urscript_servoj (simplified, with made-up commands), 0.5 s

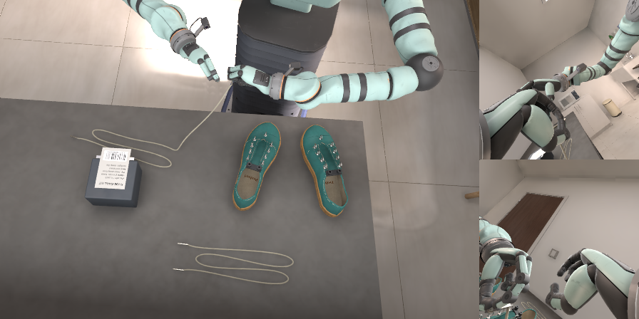R joints 46 68 -34 124 43 -15 59, 517 -103 243, 39 71 -59, 57 32 76, 7, tips 15 25 91, 15 53 92, 5 37 62. L joints 81 48 -73 102 -22 19 104, 461 -84 190, -9 -71 -70, -19 70 -69, 0, tips 15 -32 90, 16 -43 92, 5 -37 56. Torso joints 211. Base. Camera 1020 49 1014, -39 -5 -92, -28 96 6
right: servoj([0.7989, 1.1945, -0.5870, 2.1597, 0.7487, -0.2703, 1.0223])
right: rq_move(233)
right: set_thumb([0.015, 0.025, 0.091])
right: set_index([0.015, 0.053, 0.092])
right: set_middle([0.005, 0.037, 0.062])
left: servoj([1.4180, 0.8381, -1.2770, 1.7872, -0.3870, 0.3385, 1.8111])
left: rq_move(255)
left: set_thumb([0.015, -0.032, 0.090])
left: set_index([0.016, -0.043, 0.092])
left: set_middle([0.005, -0.037, 0.056])
set_torso([0.211])
set_base([0.000, 0.000, 0.0000])

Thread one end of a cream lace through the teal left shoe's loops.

right: servoj([0.9187, 1.3013, -0.8213, 2.0700, 0.5728, 0.3537, 0.8127])
right: set_thumb([0.014, 0.025, 0.091])
left: servoj([1.2361, 0.7779, -1.0377, 1.6758, -0.4753, 0.7837, 1.4500])
left: rq_move(254)
left: set_thumb([0.016, -0.036, 0.089])
left: set_index([0.017, -0.040, 0.090])
set_base([0.000, 0.000, -0.0001])
